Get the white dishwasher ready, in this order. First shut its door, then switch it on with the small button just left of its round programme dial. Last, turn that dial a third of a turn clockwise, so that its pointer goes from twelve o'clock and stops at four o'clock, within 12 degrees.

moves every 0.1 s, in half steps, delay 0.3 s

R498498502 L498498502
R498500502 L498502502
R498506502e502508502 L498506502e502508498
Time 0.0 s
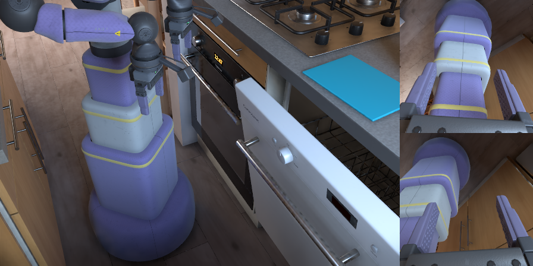C541 R468633430500600500466500406068e416569419 L484630484500600500466500406068e454587531

R498514502e502518502 L500514502e502516498
R500520502e502524500 L500520504e502522498
R500526502e502530500 L498526502e502528500
R498532502e502536500 L498534502e502536500
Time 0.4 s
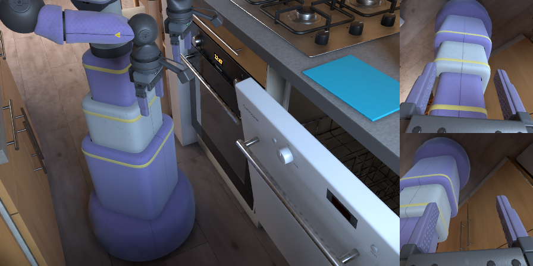C541 R468634430500600500466500406068e415571419 L483632484500600500466500406068e454588531

R498538502e502542500 L498540502e502540498
R498544502e502544502 L498546502e502542498
R498552504e504546504 L498550502e502542498
R498548504e504546504 L500548504e502542500
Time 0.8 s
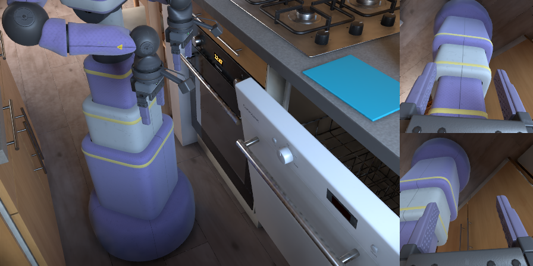C541 R468642430500600500466500406068e415578419 L483640484500600500466500406068e454596531

R500538502e502542500 L500540502e504542498
R498538500e502542500 L498540502e504542498
R498540502e502542500 L498540502e502542498
R498542502e504542500 L498540502e502542498
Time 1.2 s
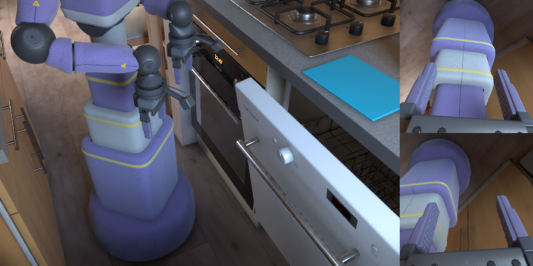C541 R468653430500600500466500406068e416588420 L483651484500600501466500406068e454605531

R498538502e504540498 L498538502e504542498
R498538502e504540498 L498538502e504542498
R498540502e504542500 L498540502e504542498
R500538502e504542500 L500540502e504542498
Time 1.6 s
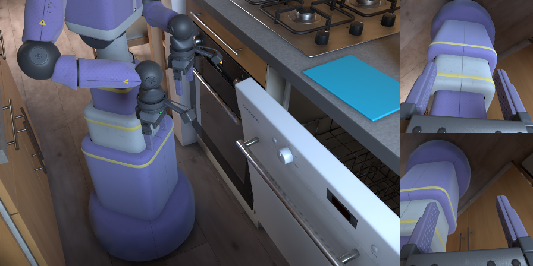C541 R468662430500600500466500406068e416597419 L483660484500600501466500406068e454615532

R500540502e504542500 L500540502e502542498
R498540502e504542500 L498540502e502542498
R498538502e502540498 L498538502e504542498
R498538502e504542500 L498540502e504542498
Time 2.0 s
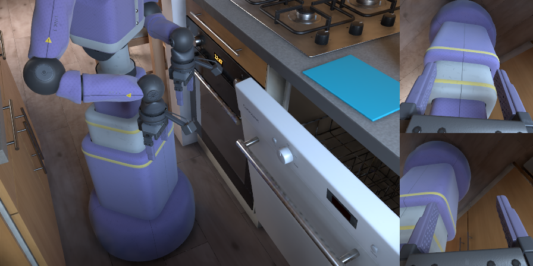C541 R468672430500600500466500406068e416606419 L483669484500600500466500406068e455624532

R498538502e504542500 L498540502e504542498
R498542502e504542500 L500542502e504542498
R500540500e504542498 L500540502e504542496
R500540502e504542498 L498540502e502542496
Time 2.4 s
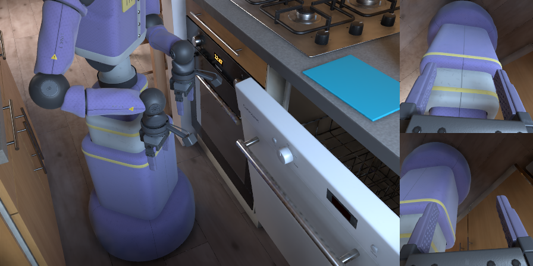C541 R468681430500600500466500406068e416616419 L483678484500600501466500406068e455633532

R498538502e504542498 L498538500e502542498
R498538502e504542498 L498540500e504542498
R498540500e504542498 L500540502e504542498
R500540500e504542500 L500540502e504542498
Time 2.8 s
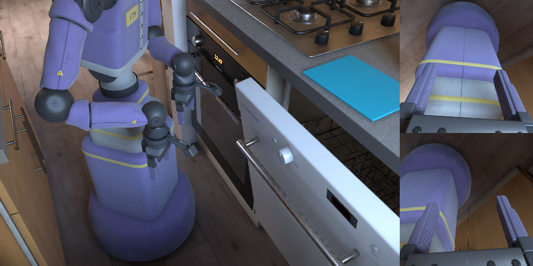C541 R468690430500600500466500406068e416625418 L483688484500600500466500406068e455643532

R500540502e504542500 L498540502e504540498
R498538502e504540498 L498538502e504540498
R498538502e504540498 L500540502e504540498
R498538502e504540498 L500538502e504540498
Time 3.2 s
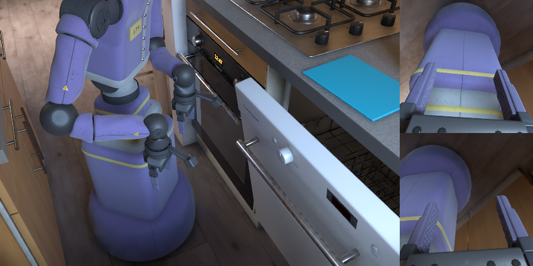C541 R468699430500600500466500406068e416634418 L483697484500600500466500406068e455652532

R498540502e504540500 L500540502e504540498
R498538502e504540498 L498538502e504540498
R500538502e504540498 L498538502e504540498
R500538500e504540498 L500538502e504540498
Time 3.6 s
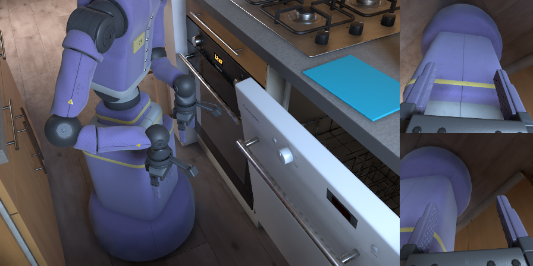C541 R468708430500600500466500406068e416642417 L483706484500600501466500406068e455661532

R500536500e504540498 L500536502e504540498
R500530502e502538496 L500532502e504540498
R500524502e501534494 L500526500e504538496
R498518500e502524496 L498518500e502528496
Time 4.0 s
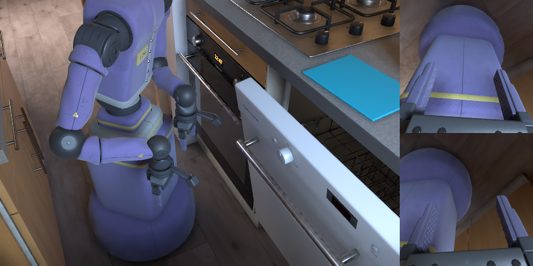C541 R468717430500600500466500406068e417651417 L483714484500600501466500406068e456670532

R498510500e502514500 L498512500e502514498
R500504502
L500502502
hold
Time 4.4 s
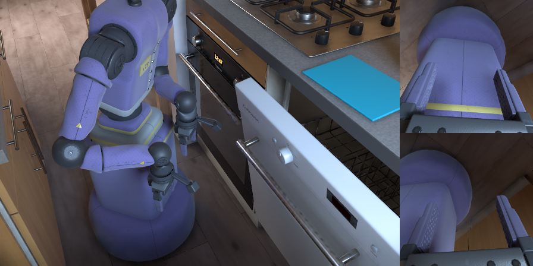C541 R468721430500600500466500406068e416656416 L483719484500600500466500406068e456676532

hold
R528478501505502489493
R559456504512502481484
R571442505516502476500
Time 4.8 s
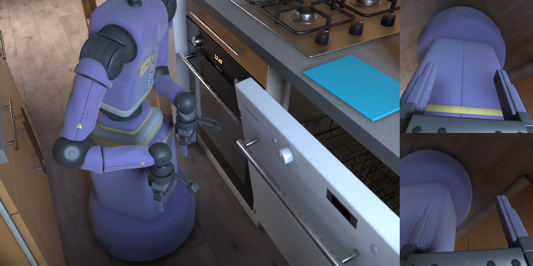C541 R468721430500600500466500406068e417656416 L484719484500600500466500406068e456676532

R575436503518504474480
R575430503518504474500
R573428503518504474491
R573426503517504472500
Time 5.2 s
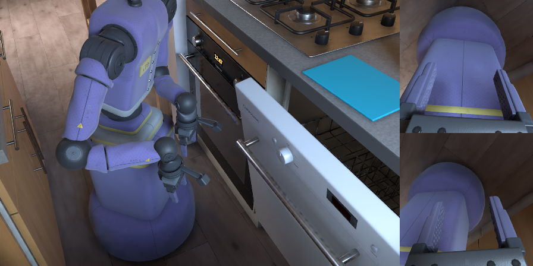C541 R483709430517598511465516408044e420655414 L484719484500600500466500406068e456676532

R571424503517504472491
R569422503517504472500
R569422503517504470490
R566424501519504470500
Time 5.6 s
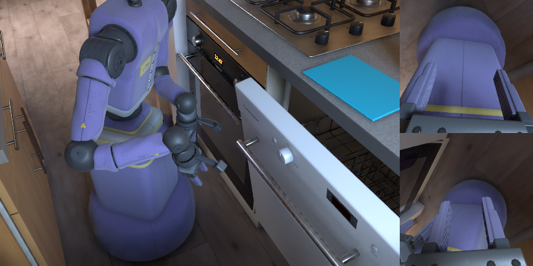C541 R499693431536590523468535412026e427655412 L484719484500600500466500406068e456676532

R562426502519504470492
R557432504519504470500
R553436507519506470494
R549444507519506470500
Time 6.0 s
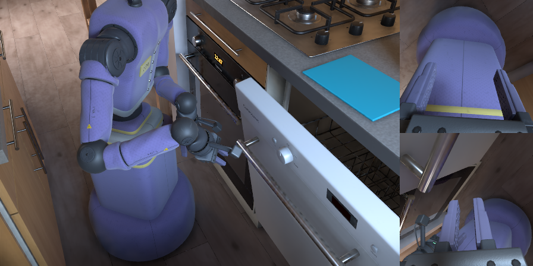C541 R514676431555576534475554420006e434656412 L484719484500600500466500406068e456676532

R543452510517504470500
R537462510517504470500
R531472511517504472500
R517484506510502483500
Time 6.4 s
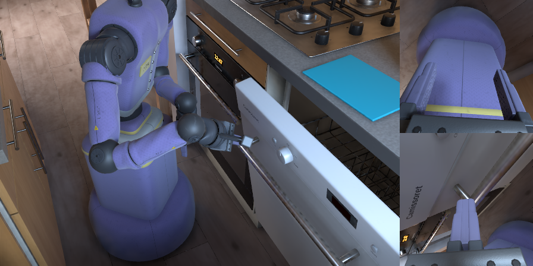C541 R525664432571556541486569429000e440659414 L484719484500600500466500406068e456676532

hold
hold
hold
hold
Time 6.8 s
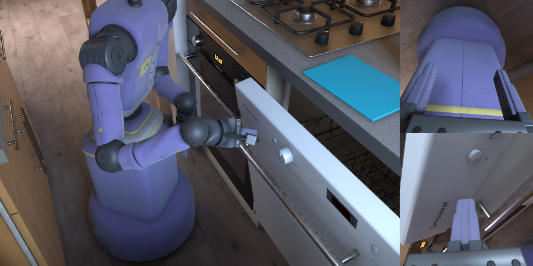C541 R530660433579543544495576435000e441661417 L484719484500600500466500406068e456676532

hold
R499498506
hold
R498498504
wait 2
R523494512505502491500
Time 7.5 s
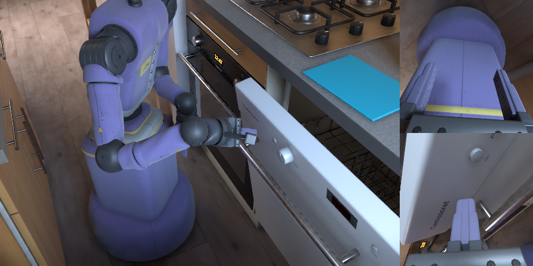C541 R530660434579543544495576435000e441662417 L484719484500600500466500406068e456676532

R549488523513502485500
R559486528514502481500
R561488528512502479500
R563488528512502479500
R561490528514502481500
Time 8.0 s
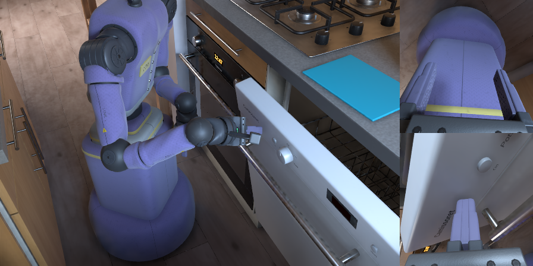C541 R536659437582535546500580440000e447664422 L483719484500600500466500406068e456676532

R561492526514502481500
R557492527512500481500
R549494523511500485500
R542496520509502489500 L498498502
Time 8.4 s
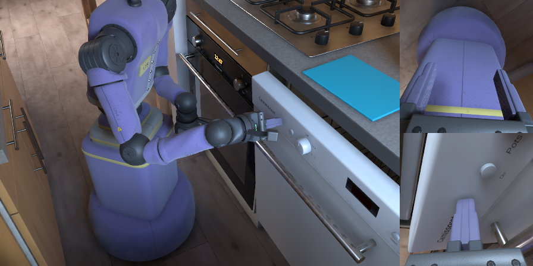C541 R550657443587516547512585449000e458666430 L484719484500600500466500406068e456676532

R536496519
R532498515
R519498510500500500500
R511500507
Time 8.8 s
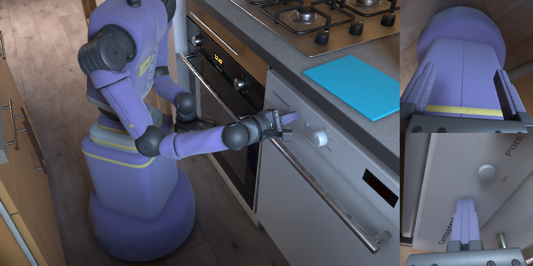C541 R559656447588503548521587455000e465665436 L483719484500600500466500406068e456676532

R500498502500500500510
R500498502500500500505
hold
R500500504
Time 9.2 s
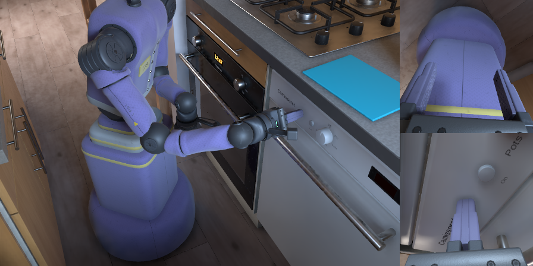C541 R561656448588503548521587455000e465665436 L483719484500600500466500406068e456676532

hold
R498496504 L498498502
R496496504
R489496495
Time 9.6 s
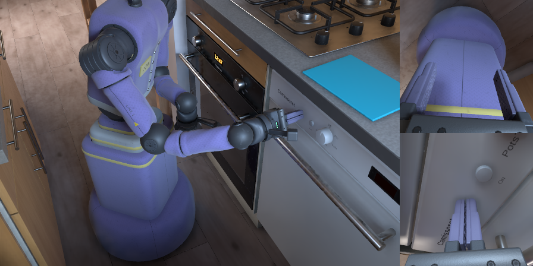C541 R561656448588503547521587455000e465665436 L484719484500600501466500406068e456676532

R475496474500500500500
R476496460502502500500
R498498458502504500500
R519498468502506500500
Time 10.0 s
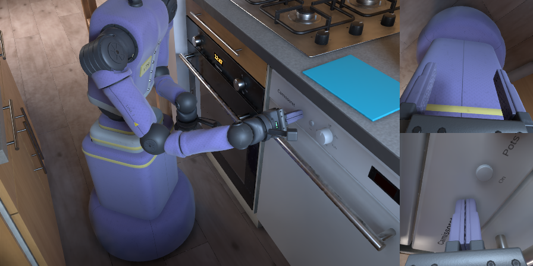C541 R560656447588503547521587455000e463665434 L484719484500600500466500406068e456676532

R529496489
R528496503502502500500
R521498510
R513498509500502500500
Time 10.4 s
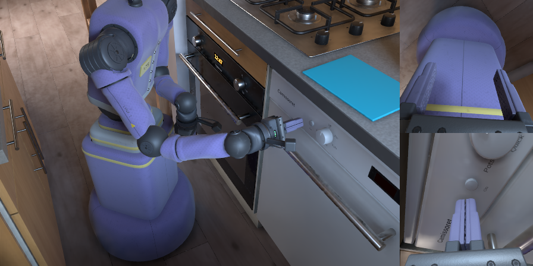C541 R561656438589502545520588456000e466663433 L483719484500600500466500406068e456676532

hold
hold
R489498487500500500509
R477498468500500500526
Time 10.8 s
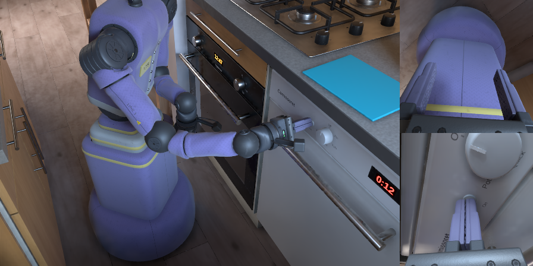C541 R565656439590501544520588457000e469661434 L483719484500600500466500406068e456676532

R478496462502502500500
R487496465502502500539
R495496466
R499496468502500500528
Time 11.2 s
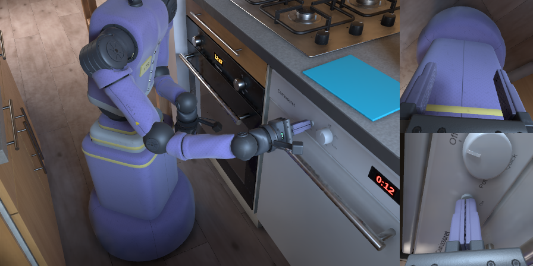C541 R563656435590502544519588457013e467662432 L484719484500600500466500406068e456676532

R503496472
R506496477500502500500
R503496488
hold
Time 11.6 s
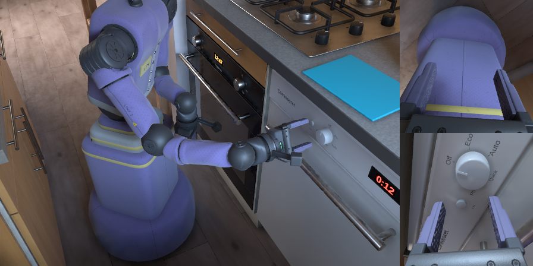C541 R562655427590501543519589459062e468659429 L483719484500600500466500406068e456676532

hold
hold
hold
hold
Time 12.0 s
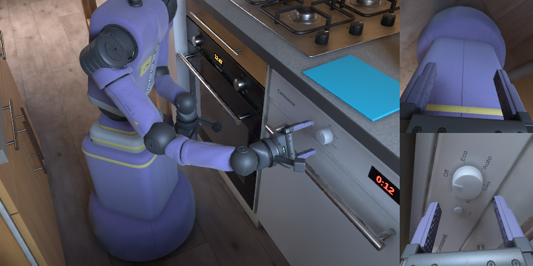C541 R563655424591501542519589458062e469658429 L483719484500600500466500406068e456676532

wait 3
R516494502500500500497
R536492502500500500496
R536494502
R528496501500502500500
R514496503
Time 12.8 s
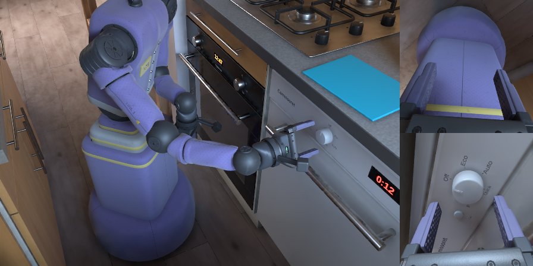C541 R567655424590500543519589459058e474654429 L483719484500600500466500406068e456676532

hold
hold
R496496504500500500470
hold
